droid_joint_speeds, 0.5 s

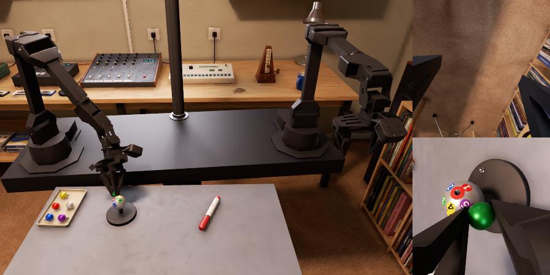R joints 65 5 138 -80 33 0, 308 -192 65, 66 17 -73, -49 -64 -59, 21. L joints 2 -5 100 -4 84 2, 396 473 233, 1 6 -100, 0 100 6, 66. Camera 977 30 682, -84 7 -54, 8 100 -1

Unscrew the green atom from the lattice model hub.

[0.00, 0.00, 0.00, -0.01, 0.00, -2.16, 0.75, 0.00, 0.00, 0.00, 0.00, 0.00, 0.00, 0.00]
